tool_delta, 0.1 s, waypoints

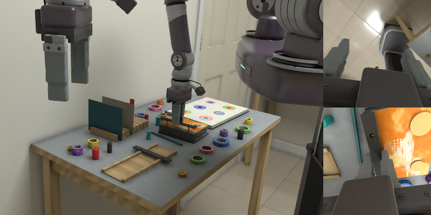R 85 447 1187, 0 100 0, 53 0 85, 17. L -138 154 547, 0 100 0, 8 0 100, 94. Base. Camera 515, 2 32 95, 100 -6 0

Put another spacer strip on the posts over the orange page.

R500500505501499501483 L500500500 B500500500
